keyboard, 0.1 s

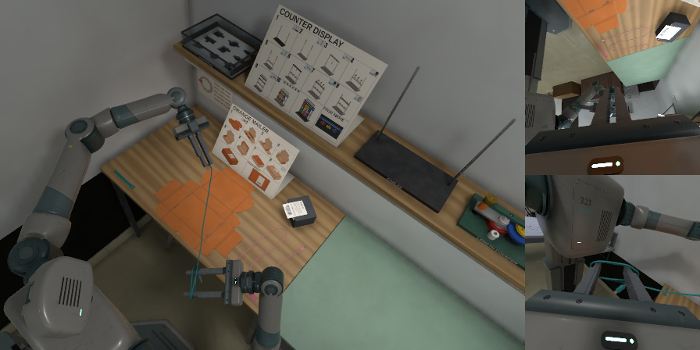R -108 1100 334, -97 23 2, -1 -14 99, 53. L -92 1063 777, 47 57 -67, 82 0 58, 11. Base. Camera 2308, 9 82 57, 99 -11 0

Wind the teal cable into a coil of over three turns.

R> s1 L> x11
